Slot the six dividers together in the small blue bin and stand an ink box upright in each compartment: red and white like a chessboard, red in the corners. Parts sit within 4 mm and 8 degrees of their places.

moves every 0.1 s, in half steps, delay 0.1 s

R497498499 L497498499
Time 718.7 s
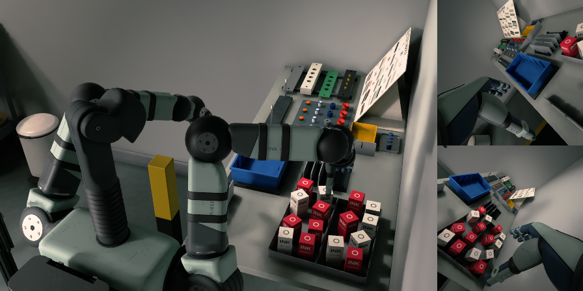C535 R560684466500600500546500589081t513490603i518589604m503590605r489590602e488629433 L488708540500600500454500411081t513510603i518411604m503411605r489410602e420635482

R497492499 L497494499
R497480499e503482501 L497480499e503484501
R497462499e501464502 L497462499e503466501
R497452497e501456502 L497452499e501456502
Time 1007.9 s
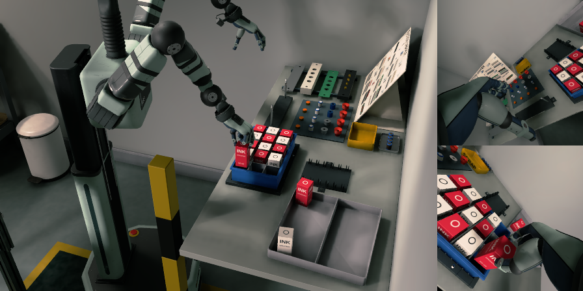C535 R511732570501600500592499462022t512516604i514562605m506538553r491536547e460628553 L520682654500600500401500511081t513510603i518411604m503411605r489410602e442623698

R497510499t502517496i501483496
R497510499t502516497i501484497
R497508499t502515497i501485497
R497504499
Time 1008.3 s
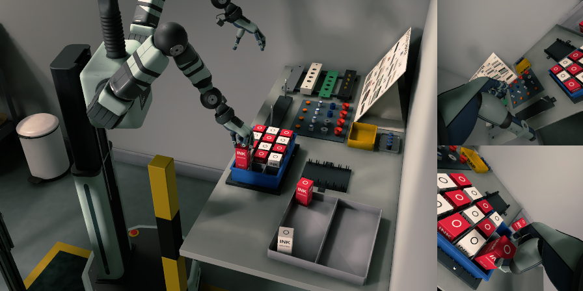C535 R511734571502600501592499461022t512516604i513563605m506538553r491536547e461630554 L520682654500600500401500511081t513510603i518411604m503411605r489410602e442623698

Rt501514498i501486497
Rt501513497i501487497
Rt501512498
R497502499i502488498
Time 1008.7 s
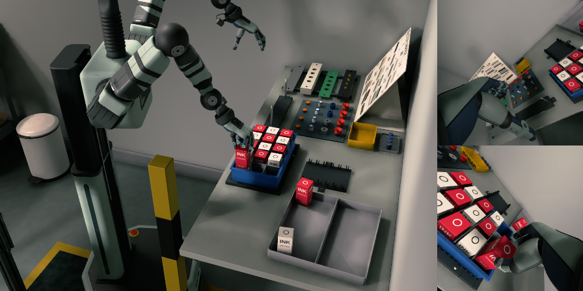C535 R511735571502600501592499461023t513515605i513563606m506538553r491536547e462630554 L520682654500600500401500511081t513510603i518411604m503411605r489410602e442623698

R497518499t501514497i502487497
R497534499t501517497i502485497
R496542499i501484496
R496540499t501518496i502483496
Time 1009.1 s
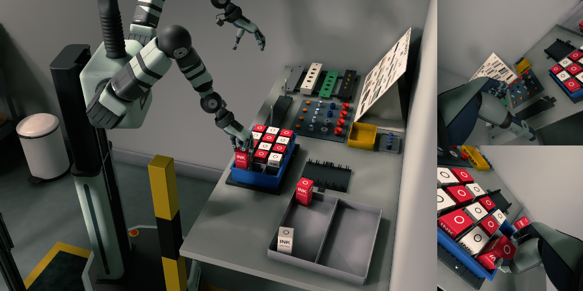C535 R511738571502600501592499461023t513515604i513562605m506538553r491536547e464633555 L520682654500600500401500511081t513510603i518411604m503411605r489410602e442623698

R497530499
R497522499t501516497i502484497
R496518499
R497514499i501485497
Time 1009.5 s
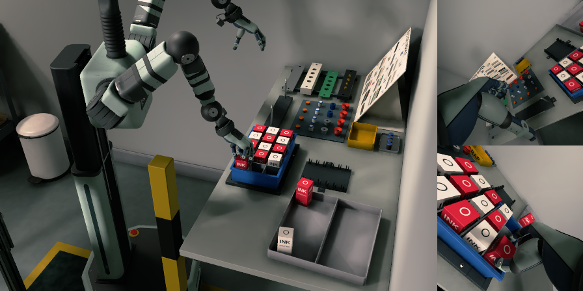C535 R511746571502600501592499461022t513515605i513562605m506538553r491536547e468638557 L520682654500600500401500511081t513510603i518411604m503411605r489410602e442623698

R497508499t501514497i502486497
Rt501513498i502487498
Rt500512498i501488498
hold
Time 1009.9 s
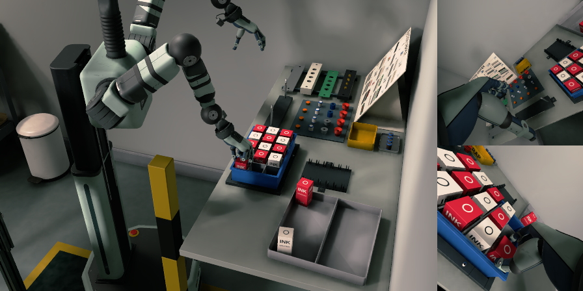C535 R511748571502600501592498461023t513515605i513563606m506538553r491536547e470640558 L520682654500600500401500511081t513510603i518411604m503411605r489410602e442623698

hold
R497498497t501511498i502489498
R495496497t501510498i502490498
R495498497
R497500499i501489498
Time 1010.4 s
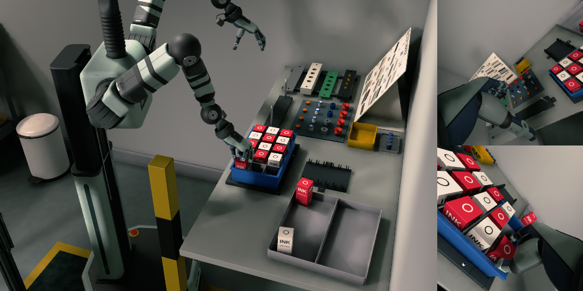C535 R511748571502600501592498461023t512515604i513563606m506538553r491536547e469639558 L520682654500600500401500511081t513510603i518411604m503411605r489410602e442623698

Rt501515497i501484496
R497500499t502521495i502479494
Rt502522495i502478494
hold
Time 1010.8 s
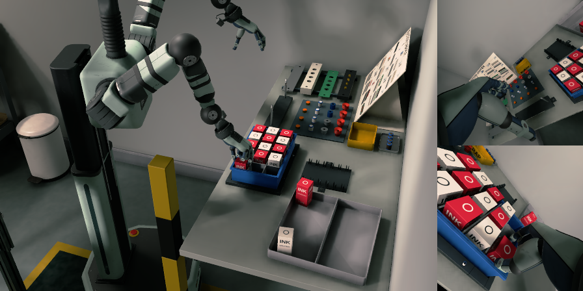C535 R511748571502600501592498461022t512515604i513562605m506538553r491536547e470640558 L520682654500600500401500511081t513510603i518411604m503411605r489410602e442623698

Rt501515497i502486497
Rt500503500i501497500
Rt500499500i501500500
Ri500501500
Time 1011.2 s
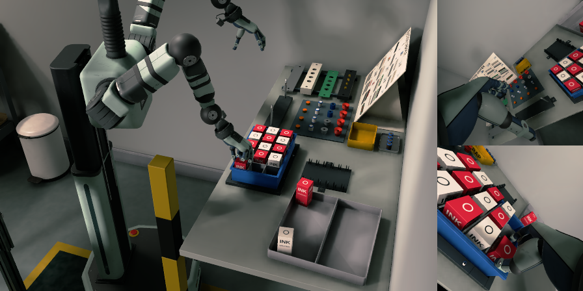C535 R511748571502600501592498461023t512515604i513563605m506538553r491536547e470640558 L520682654500600500401500511081t513510603i518411604m503411605r489410602e442623698

Rt500499500
R497500499t500499500i500501500
Rt500499500
Rt500499500
R497494499
R497474499
R501456496
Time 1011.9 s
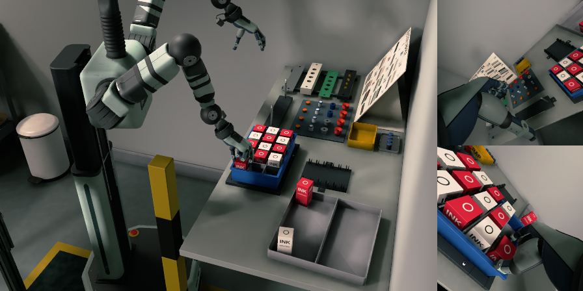C535 R511748571502600501592498461027t512513605i513565605m506538553r491536547e469639558 L520682654500600500401500511081t513510603i518411604m503411605r489410602e442623698

R510448491m500499501r500499501
R525452479500504500500m500499504r500499504
R549470463500506500500i500501500m500500505r500498506
R568490451501508502500m500500505r500498506
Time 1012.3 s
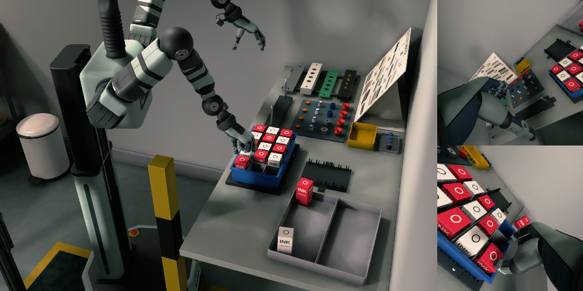C535 R514738569502600501592498460026t512512605i513565605m506537554r491536548e464633554 L520682654500600500401500511081t513510603i518411604m503411605r489410602e442623698

R579498445501508502500m500500505r500499504
R582500442500508500500m500499504r500500503
R580500443500508500500m500499504
R577498444500510500500r500500501
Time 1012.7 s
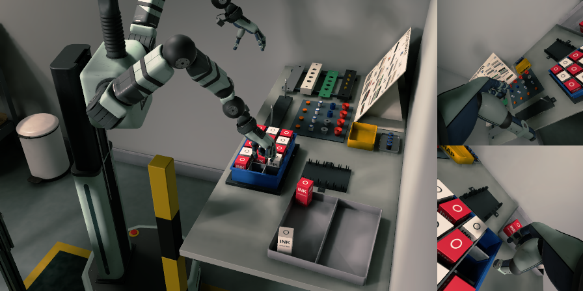C535 R530737557501600501589499455027t512512605i513566605m506537560r491534554e467637547 L521682654499600500401499511081t513510603i518411604m503411605r489410602e442623698

R578498443500510500500
R578502443500508500500
R575504446500508500500
R565508454500508500500
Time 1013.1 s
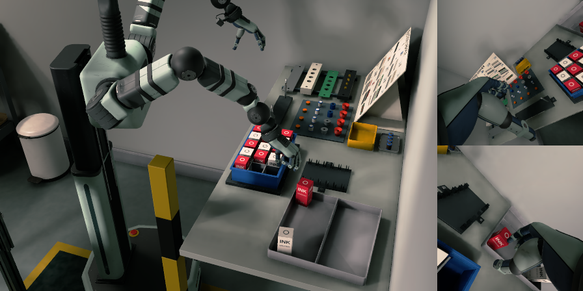C535 R547737545500600500586500449026t512512605i513566605m506536562r491534555e472645545 L520682654500600500401500511081t513510603i518411604m503411605r489410602e442623698

R541518470
R520522483499502498500
R506512494
hold
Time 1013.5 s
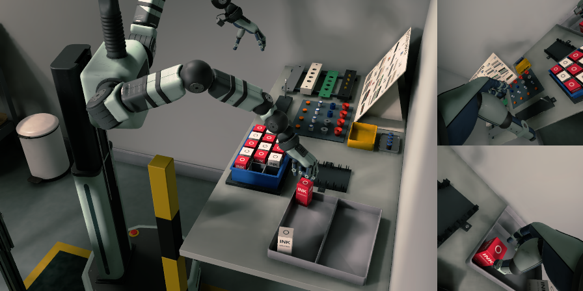C535 R557741537499600500584501446026t512512605i513566605m506536562r491534555e477654545 L520682654500600500401500511081t513510603i518411604m503411605r489410602e442623698

hold
hold
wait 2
R496498501
hold
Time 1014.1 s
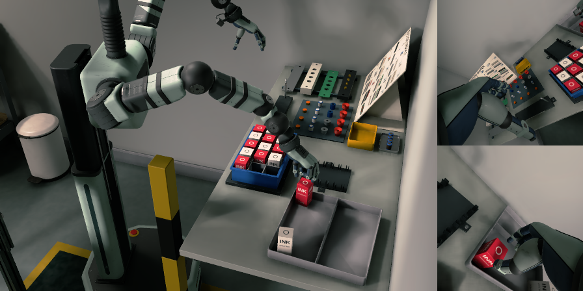C535 R558741537500600500584500446026t512512605i513566605m506536562r491534555e477655545 L520682654500600500401500511081t513510603i518411604m503411605r489410602e442623698

hold
R500512500i500501500
R504526499500502500500t501497500i500503500
R502532499
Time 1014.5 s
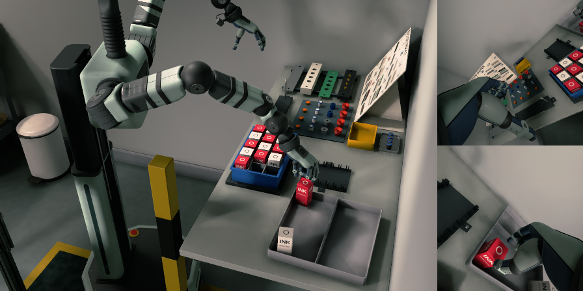C535 R558742538500600500584500446026t512512605i513566605m506536562r491534555e478655545 L520682654500600500401500511081t513510603i518411604m503411605r489410602e442623698

R499526498
R497514499t500499500
hold
hold
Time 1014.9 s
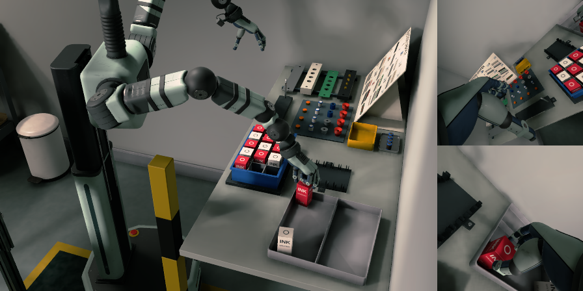C535 R558748538500600500584500445030t513510605i513569605m506536562r491534555e479660546 L520682654499600500401499511081t513510603i518411604m503411605r489410602e442623698

hold
Rt500502500i500498500
Rt500505500i500495500
hold
Rt500505500i500495500
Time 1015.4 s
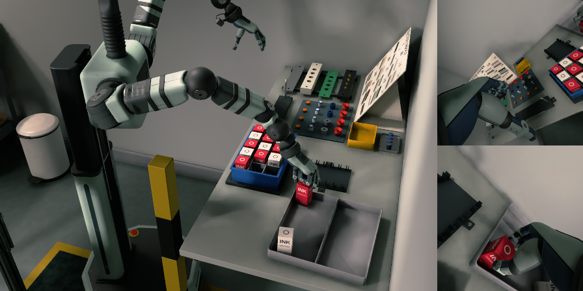C535 R559748538500600500584500445028t513511605i513567605m506536562r491534555e479660546 L520682654500600500401500511081t513510603i518411604m503411605r489410602e442623698

Rt500504500i500496500
Rt500508499i501492499m500500499
Rt502524494i503476493m500500498r500500498
Rt503537486i505464485m500500497
Rt503535487r500500497
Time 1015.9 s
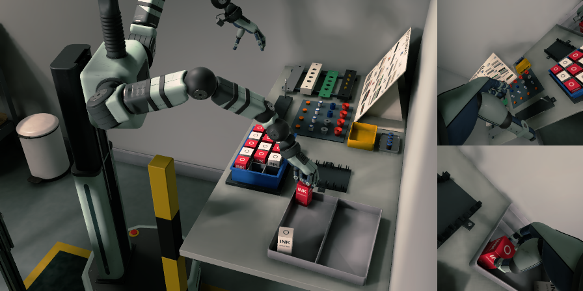C535 R558748538500600500584500445022t513515605i513563605m506536562r491534555e479660546 L520682654500600500401500511081t513510603i518411604m503411605r489410602e442623698

Rt503533488i504467487m500500497
Rt503529490i504470489m500500497r500500498
Rt502524493i502475493r500500498
Rt502518495i503481495m500500497r500500498
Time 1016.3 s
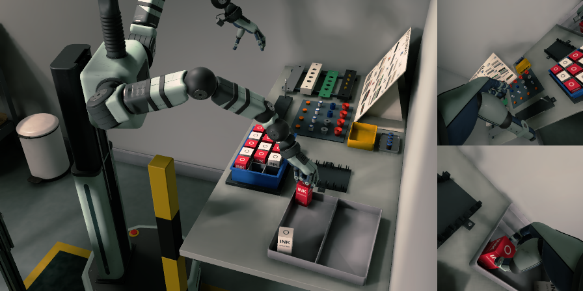C535 R558748538500600500584500445021t513516604i511562605m506537558r491534552e479660546 L520682654500600500401500511081t513510603i518411604m503411605r489410602e442623698

Rt501514497i503486497r500500498
R497496499t500510498i502489498m500500497r500500498
R497476499t500508499i501491499r500501498
R497452499i501490499m500501498r500501498
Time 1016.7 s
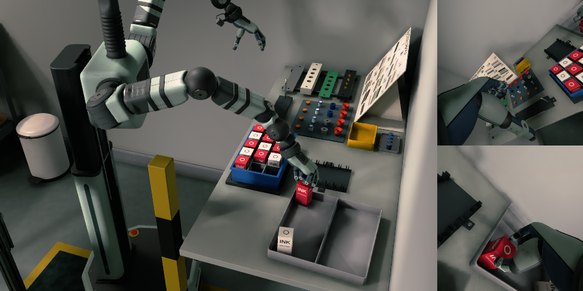C535 R558747537500600500584500445022t513515604i513563605m506537555r492534549e479660546 L520682654500600500401500511081t513510603i518411604m503411605r489410602e442623698

R496424501t500514498i501486498
R494406502t501518496i502483496r500501499
R492394502t501517496i502484496r500501499
R485402511500496500500t501514497i502486497
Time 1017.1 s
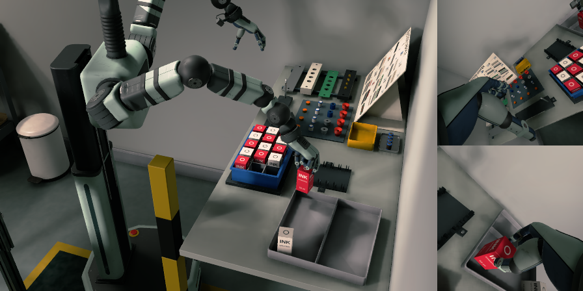C535 R558733538500600500584500445022t513515605i512562606m506537553r491535548e475650546 L520682654500600500401500511081t513510603i518411604m503411605r489410602e442623698

R461432536500490500500t501512498i502488498e467448496
R435468559500486500500
R423490569500484500500t501514497i502487497
R422500571500482500500i501486497
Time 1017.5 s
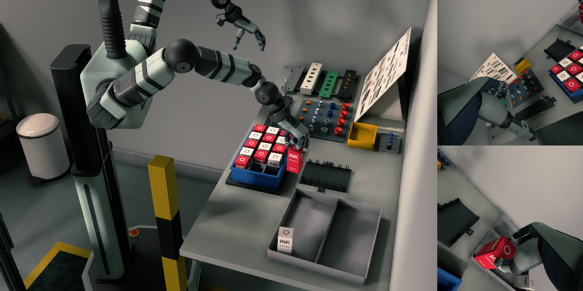C535 R551719545500600500587500451022t513515604i513563606m506538553r491536547e468638545 L520682654499600500401499511081t513510603i518411604m503411605r489410602e442623698

R425514568500482500500t500515497
R434526561500484500500t501516497i501484497
R460540538t501517496i502484496
R483548514501498502500
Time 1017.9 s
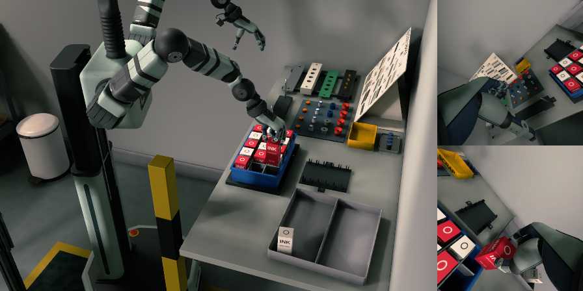C535 R535723561501600500593499463022t513515604i512562606m506538553r491536547e462631547 L520682654500600500401500511081t513510603i518411604m503411605r489410602e442623698

R496538501t501515497i502485496
R499522498
Rt501517497i502484497
Rt501519496i502482496
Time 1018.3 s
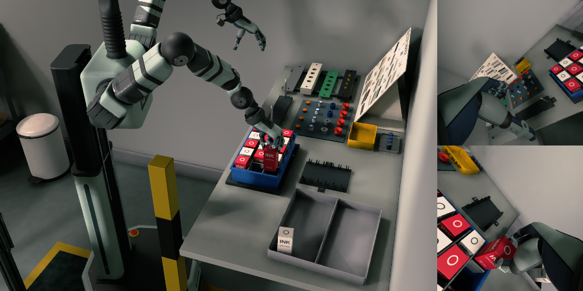C535 R534730562500600500593500463022t513515604i513562605m506538553r491536547e465634548 L521682654499600500401499511081t513510603i518411604m503411605r489410602e442623698

Rt501521495i502480495
R497498499t502519496i502480495
R497500499t502517497i502482496
R499504498t501516497i502484496
